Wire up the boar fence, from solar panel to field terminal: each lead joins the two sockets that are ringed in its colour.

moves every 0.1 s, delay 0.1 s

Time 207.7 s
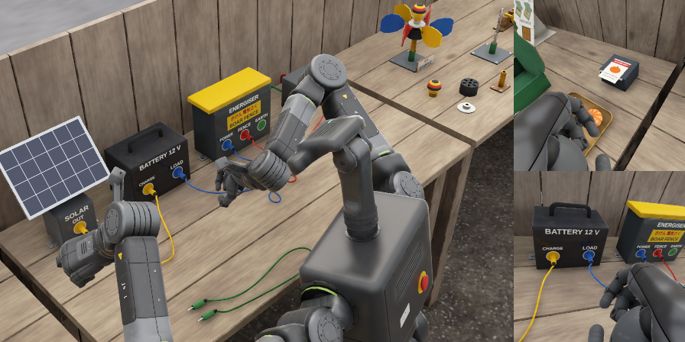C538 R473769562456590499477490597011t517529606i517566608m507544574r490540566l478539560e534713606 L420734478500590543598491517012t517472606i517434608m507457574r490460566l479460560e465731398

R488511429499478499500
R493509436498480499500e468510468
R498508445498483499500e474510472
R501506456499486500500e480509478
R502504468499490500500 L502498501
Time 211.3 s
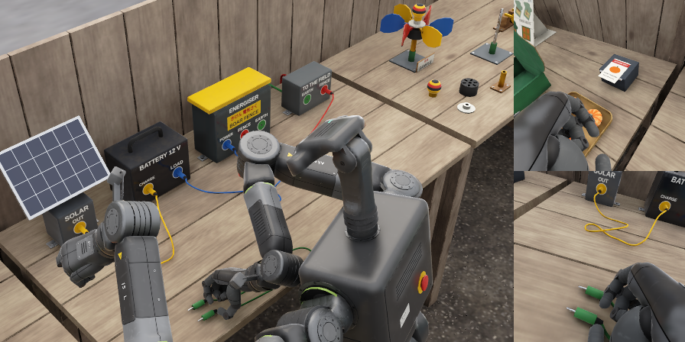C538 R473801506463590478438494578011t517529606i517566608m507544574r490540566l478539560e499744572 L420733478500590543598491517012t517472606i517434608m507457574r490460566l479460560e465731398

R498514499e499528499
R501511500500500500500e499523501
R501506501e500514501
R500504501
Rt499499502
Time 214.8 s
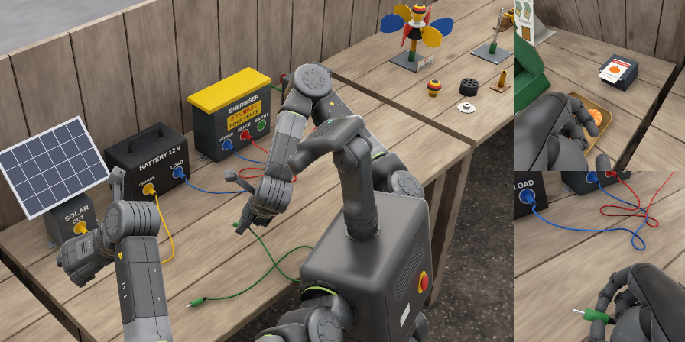C538 R488788561454589494529521593001t518534606i520556608m507545562r490542556l478542551e530718607 L420733478501590543598491517012t517472606i517434608m507457574r490460566l479460560e465731398

R518499554494525503500t501504498e546511532
R519499556495523503500e551511530
R519499558496520503500e554514527
R520499561497516503500e557518523
R520499563498511502500e561520520
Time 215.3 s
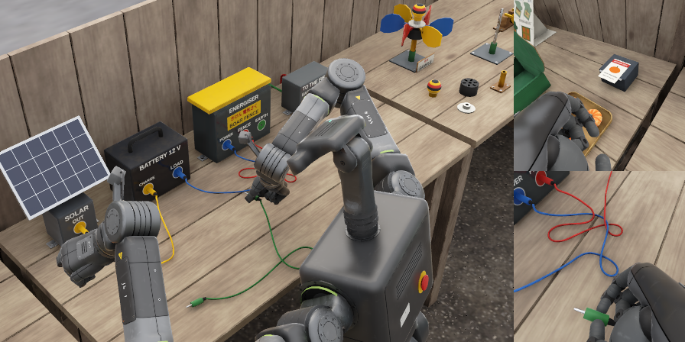C538 R497788588450586505561532572002t518534606i518557608m507545562r490543556l478542551e554725622 L420733478501590543598491517012t517472606i517434608m507457574r490460566l479460560e465731398

R521499564499506501500t500505497e562522515
R521499565t500506497i501493496e560524510
R521498565t501507497i502492496
R520499565t501508496i502491495
R519501565t501509496
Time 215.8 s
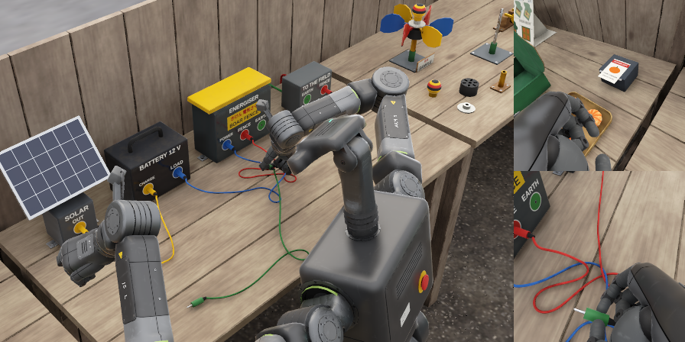C538 R505788616449585508568535565002t518534606i518557608m507545562r490543556l478542551e584736629 L421733478500590543598491517012t517472606i517434608m507457574r490460566l479460560e465731398

R515503566t501510495i501490494
R509507566
R503511563
R497514555
R494514544
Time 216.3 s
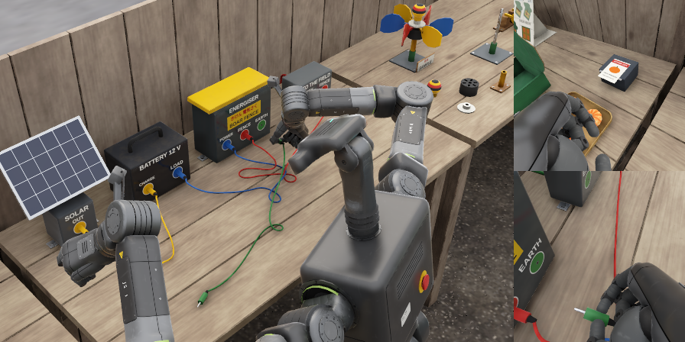C538 R513791651449586508568535565001t518534606i518556608m507545562r490543556l478542551e598745628 L421733478500590543598491517012t517472606i517434608m507457574r490460566l479460560e465731398

R493510529
R495505516
R497501506t501509495i502491495
Rt500506497i501494497
R500499499501500501500t500504498i501496498
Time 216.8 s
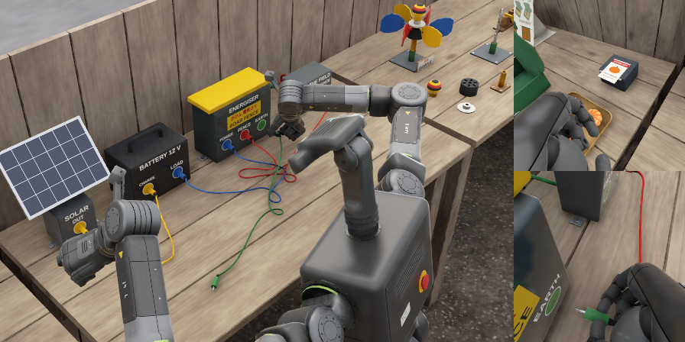C538 R511796665449586508568535565001t518534606i519556608m507545562r490543556l478542550e595745629 L421733478500590543598491517012t517472606i517434608m507457574r490460566l479460560e465731398

hold
hold
R500498499
hold
R500498499
R499498498
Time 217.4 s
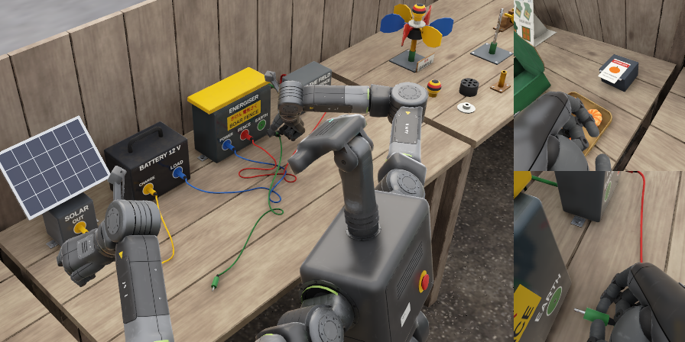C538 R511796665448585509568535565002t518534606i519557608m507545562r490543556l478542550e596746629 L421733478500590543598491517012t517472606i517434608m507457574r490460566l479460560e465731398

hold
R500498498
hold
hold
R497498504499502499500
R493497509499504499500
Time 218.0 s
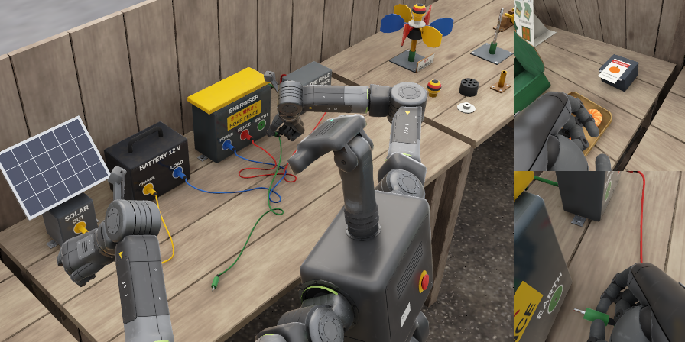C538 R511795664448585509568535565002t518534606i519557608m507545562r490543556l478542551e595745629 L421733478500590543598491517012t517472606i517434608m507457574r490460566l479460560e465731398

R491497510499504499500
R493498508
R496499505
R497498504
R496498504
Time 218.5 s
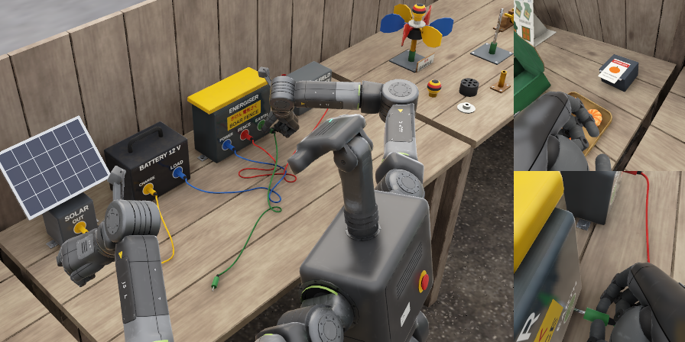C538 R507795669450586510571535562002t518534606i519557608m507545562r490543556l478542551e590744630 L420733478500590543598491517012t517472606i517434608m507457574r490460566l479460560e465731398

R495498504
R497499503
hold
Rt501505498i501494497
Rt502506497i501493496
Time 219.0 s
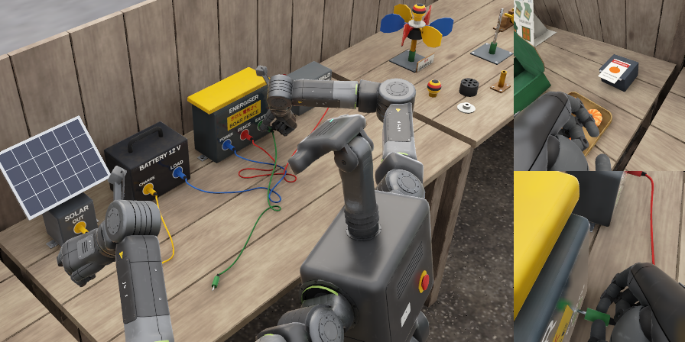C538 R506795670450586510571535562002t517535606i519557608m507545562r490543556l478542550e588743630 L421733478500590543598491517012t517472606i517434608m507457574r490460566l479460560e465731398

Rt502507497i501492495
R499499501t503513493i503486491m500500501r500500501l500499501
R497498502500502499500t504521487i505480485m500500502e493494501
R496497503499503499500t505525483i506477482m500500501
R495497503499504498500t505526483i506476482l501500500
